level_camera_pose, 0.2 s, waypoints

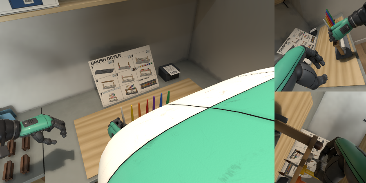R -85 586 450, 35 27 90, -93 2 36, 0, tips 18 35 106, 19 54 109, 6 45 63, -10 43 56, -22 42 51. L -320 513 337, 22 97 11, -68 23 -70, 22, tips 15 -28 124, 24 -65 125, 7 -65 125, -10 -40 66, -21 -39 60. Base. Camera 763, -3 66 75, 100 5 0
R479646362535527590407502536000t500500500i500500500m500500500r500500500l500500500 L420628334522597511432523430022t500500500i500500500m500500500r500500500l500500500 B500500500

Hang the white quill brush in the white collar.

R479650362535527590407502536000t500505497i501496497r500499500l501499500 L420628334522597511432523430023
